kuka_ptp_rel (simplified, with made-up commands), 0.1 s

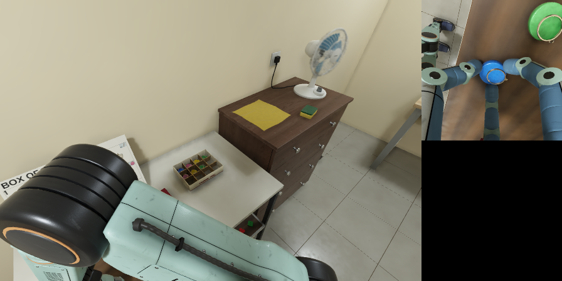R joints -44 45 111 -8 21 59, 319 324 25, 0 0 -100, 99 -12 0, 30, tips 0 -22 148, 21 12 147, -20 12 147. Torso joints 318. Base. Camera 35 159 779, 61 -46 -65, -60 -80 0

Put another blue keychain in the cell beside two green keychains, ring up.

PTP_REL {A1 0.15, A2 -1.18, A3 0.49, A4 0.29, A5 0.65, A6 -0.46}
GRIP(14.7)
